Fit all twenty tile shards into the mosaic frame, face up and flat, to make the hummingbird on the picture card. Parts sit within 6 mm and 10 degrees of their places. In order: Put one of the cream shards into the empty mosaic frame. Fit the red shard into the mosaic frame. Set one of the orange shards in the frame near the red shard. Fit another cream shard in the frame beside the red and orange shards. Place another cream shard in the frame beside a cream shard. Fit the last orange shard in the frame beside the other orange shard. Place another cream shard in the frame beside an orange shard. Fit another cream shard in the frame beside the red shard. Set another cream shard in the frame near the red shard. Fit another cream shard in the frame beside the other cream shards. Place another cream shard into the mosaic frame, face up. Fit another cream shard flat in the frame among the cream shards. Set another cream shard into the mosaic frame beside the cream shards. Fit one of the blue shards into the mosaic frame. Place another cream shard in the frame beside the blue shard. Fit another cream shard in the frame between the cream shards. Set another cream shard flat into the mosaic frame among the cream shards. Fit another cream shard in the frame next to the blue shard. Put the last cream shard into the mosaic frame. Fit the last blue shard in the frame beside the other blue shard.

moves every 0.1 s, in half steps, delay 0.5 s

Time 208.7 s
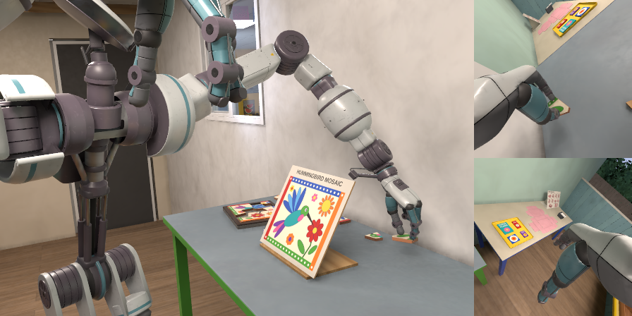C510 R484503352499600500575500434119t521486652i530630654m506630655e370507340 L622613535512599506453500588011t520462653i523416655m509445579e544472590

L453416545502452502500
L448404548502446502500
L442394555502442500500
L439392560502440500500e399418504
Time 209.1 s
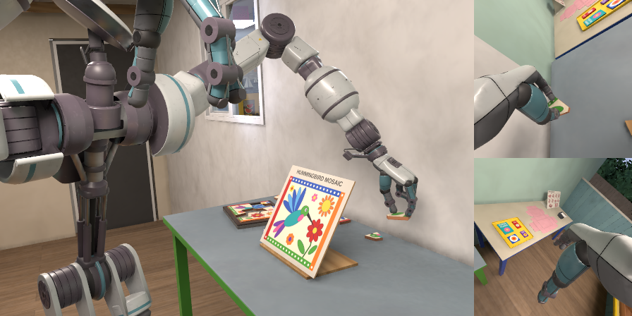C510 R483502352500600500575500434119t521486652i530630654m506630655e370507340 L616593541510599510425501566011t520462653i523416655m509445579e530455597

L437400561502440500500e398442524
L439412562503442503500e406464536
L441420560503442503500e414492554
L442434558503440503500e426516565
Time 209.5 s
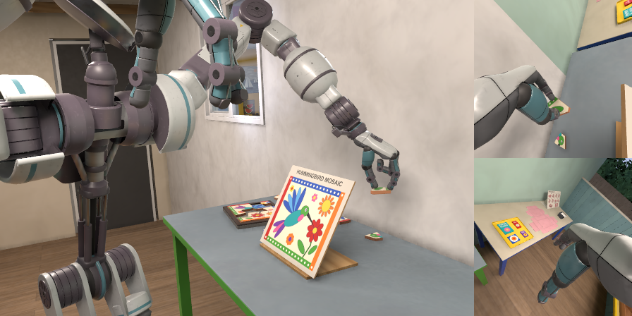C510 R484503352499600500575501434119t521486652i530630654m506630655e370507340 L605573551505599512406501533011t520462653i523416655m509445579e511438601

L441444560503440503500e437532568
L441460562503440503500e454542565
L439474562502440502500e467552564
L439488562502440502500e478562561
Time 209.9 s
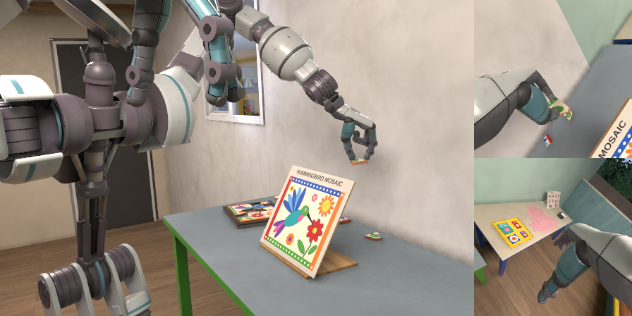C510 R483502352500600500575500434119t521486652i530630654m506630655e370507340 L593555563501599513400501495011t520462653i523416655m509445579e495431607

L441498560503440503500e485544540
L441502560503440503500e486516517
L441498560503438503500e483516519
L439498560503438503500e480510514
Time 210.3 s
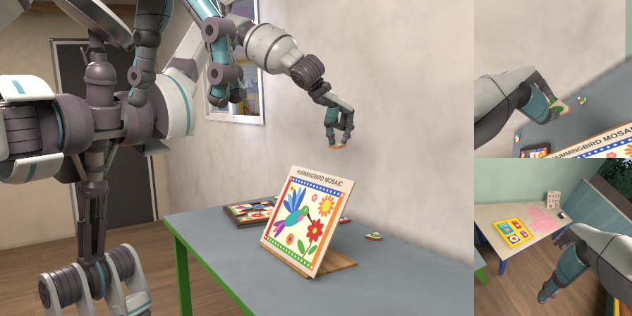C510 R484502352500600500575500434119t521486652i530630654m506630655e370507340 L577544577494599510415500447011t520462653i523416655m509445579e478440626

L444500555503446503500e482494500
L467498536503466503500
L491498512
hold
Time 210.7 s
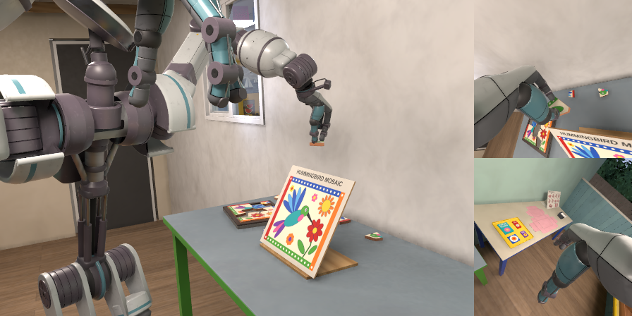C510 R484502352500600500575500434119t521486652i530630654m506630655e370507340 L564544590490599506447500415011t520461653i523416655m509445579e472447634

hold
hold
L495500505500496500500
L473506527500476500500
